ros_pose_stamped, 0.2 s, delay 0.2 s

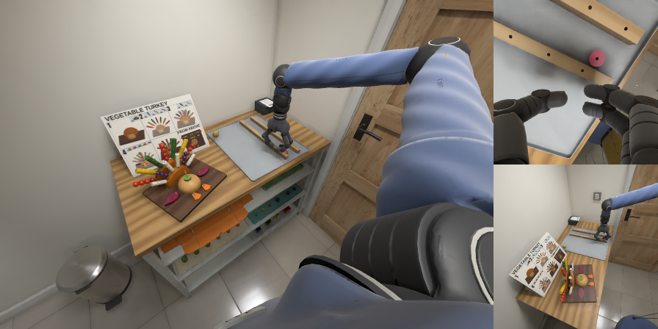R 696 -568 64, -1 0 -100, -90 -44 1, 22, tips 0 -24 159, 15 21 160, -15 22 160. Base. Camera 127 -50 667, 62 -37 -69, -51 -86 0
pose: {position: {x: 0.6958, y: -0.5683, z: 0.0636}, orientation: {x: 0.849, y: -0.529, z: -0.003, w: 0.003}}
gripper: {position: 0.0224}
thumb: {thumb_x: 0.0000, thumb_y: -0.0237, thumb_z: 0.1590}
index: {index_x: 0.0152, index_y: 0.0207, index_z: 0.1596}
middle: {middle_x: -0.0152, middle_y: 0.0216, middle_z: 0.1598}
base: {forward: 0.0000, left: 0.0000, turn_left: 0.000}

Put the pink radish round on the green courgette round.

pose: {position: {x: 0.6922, y: -0.6299, z: 0.0535}, orientation: {x: 0.805, y: -0.594, z: -0.003, w: 0.001}}
gripper: {position: 0.0349}
thumb: {thumb_x: 0.0000, thumb_y: -0.0294, thumb_z: 0.1584}
index: {index_x: 0.0152, index_y: 0.0284, index_z: 0.1595}
middle: {middle_x: -0.0152, middle_y: 0.0277, middle_z: 0.1598}
